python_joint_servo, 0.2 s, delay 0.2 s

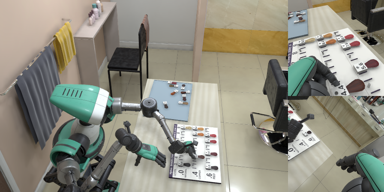R joints 123 55 -62 99 -86 97 -155, 502 -206 1171, 1 1 -100, 92 38 1, 96, tips 15 -12 123, 21 106 124, 4 106 125, -13 107 122, -28 104 102. L joints 106 16 -96 71 53 -106 157, 676 143 888, 49 6 -87, 12 -99 0, 13, tips 16 -26 124, 15 -63 126, 6 -44 64, -10 -42 57, -22 -41 52. Torso joints 160. Base. Camera 735 -1010 2191, -24 76 -61, 96 28 -2
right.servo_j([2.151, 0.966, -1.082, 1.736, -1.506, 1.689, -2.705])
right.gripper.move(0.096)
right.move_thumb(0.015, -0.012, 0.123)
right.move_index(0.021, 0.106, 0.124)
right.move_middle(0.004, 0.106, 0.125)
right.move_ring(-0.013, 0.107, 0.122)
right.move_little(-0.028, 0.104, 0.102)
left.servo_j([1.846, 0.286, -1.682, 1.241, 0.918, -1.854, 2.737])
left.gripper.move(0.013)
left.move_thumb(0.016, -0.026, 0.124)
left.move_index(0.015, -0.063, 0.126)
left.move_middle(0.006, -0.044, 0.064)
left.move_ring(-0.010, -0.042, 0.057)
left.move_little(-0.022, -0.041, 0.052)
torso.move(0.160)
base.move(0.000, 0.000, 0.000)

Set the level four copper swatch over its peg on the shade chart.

left.servo_j([1.845, 0.329, -1.708, 1.343, 0.858, -1.828, 2.780])
left.gripper.move(0.000)
left.move_thumb(0.017, -0.031, 0.123)
left.move_index(0.016, -0.057, 0.124)
left.move_middle(0.006, -0.044, 0.066)
left.move_ring(-0.010, -0.042, 0.058)
left.move_little(-0.021, -0.041, 0.052)
